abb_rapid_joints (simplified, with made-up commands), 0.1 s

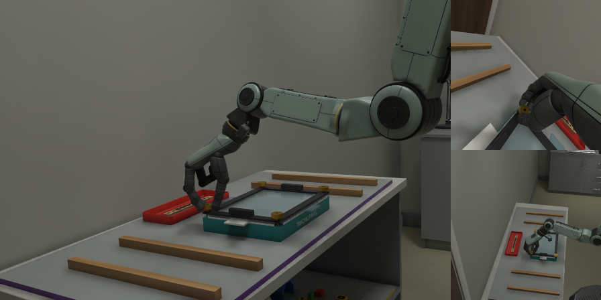R joints 31 9 91 18 -68 -30, 581 -218 80, 0 1 -100, 100 -5 0, 15, tips 19 39 149, 31 72 150, 8 73 150, -13 52 67. Torso joints 747. Base. Camera 274 880 370, 23 -96 -15, -97 -22 -6
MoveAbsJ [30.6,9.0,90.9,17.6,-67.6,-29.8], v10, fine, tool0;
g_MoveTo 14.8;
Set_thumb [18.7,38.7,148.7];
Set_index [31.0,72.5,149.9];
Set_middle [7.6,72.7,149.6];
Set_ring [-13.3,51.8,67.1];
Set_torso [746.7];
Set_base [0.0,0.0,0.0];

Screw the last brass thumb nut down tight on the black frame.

MoveAbsJ [26.7,7.0,93.4,6.3,-64.0,-11.1], v500, fine, tool0;
g_MoveTo 0.5;
Set_thumb [20.3,57.0,143.2];
Set_index [28.9,64.4,147.1];
Set_middle [8.1,64.1,146.6];
Set_base [0.1,0.0,0.0];
